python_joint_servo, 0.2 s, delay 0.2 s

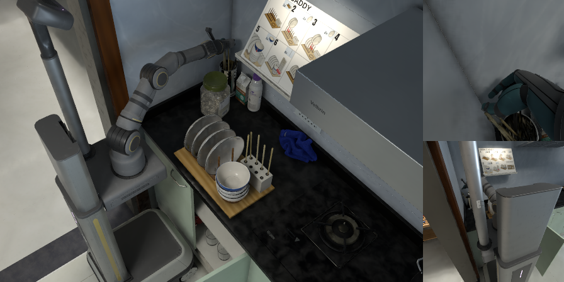R joints -26 51 -17 57 54 13 30, 736 253 1088, 40 77 -50, 87 -49 -6, 5, tips 13 26 105, 13 52 105, 5 37 63. Torso joints 572. Base. Camera -284 -1025 2323, 38 51 -77, 81 -59 0
arm.servo_j([-0.448, 0.890, -0.294, 0.990, 0.941, 0.231, 0.519])
arm.gripper.move(0.005)
arm.move_thumb(0.013, 0.026, 0.105)
arm.move_index(0.013, 0.052, 0.105)
arm.move_middle(0.005, 0.037, 0.063)
torso.move(0.572)
base.move(0.000, 0.000, 0.000)

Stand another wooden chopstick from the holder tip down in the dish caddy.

arm.servo_j([-0.446, 0.934, -0.264, 0.980, 0.946, 0.186, 0.495])
arm.move_thumb(0.013, 0.027, 0.104)
arm.move_index(0.012, 0.052, 0.105)
